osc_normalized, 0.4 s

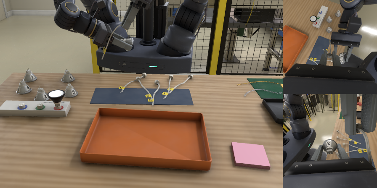R 418 -6 134, -37 78 -50, 91 41 -4, 48. L 473 6 219, 25 -42 -87, -89 -45 -3, 16. Camera 1336 219 450, -86 -16 -48, -18 98 0

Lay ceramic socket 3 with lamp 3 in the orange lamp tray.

[0.113, 0.078, 0.040, 0.000, 0.000, 0.000, 0.30, -0.127, -0.113, -0.078, -0.001, -0.001, -0.016, 1.00]
